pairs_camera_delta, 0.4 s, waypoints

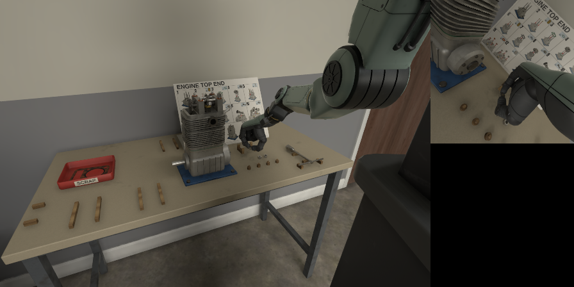R 145 22 885, 0 89 46, -62 -36 70, 0, tips 22 41 128, 25 68 131, 8 52 78, -13 50 70. Base. Camera 1218, -1 -90 -45

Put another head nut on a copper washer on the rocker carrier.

position x=-44 y=-87 z=-9 rotation rx=+3.2 ry=-7.7 rz=-1.4 grip=-1 thumb thumb_x=+1 thumb_y=+4 thumb_z=-2 index index_x=+1 index_y=-4 index_z=-2 middle middle_x=+0 middle_y=+2 middle_z=-3 ring ring_x=+0 ring_y=+2 ring_z=-2 | base forward=+0 left=+0 turn_left=+0.0
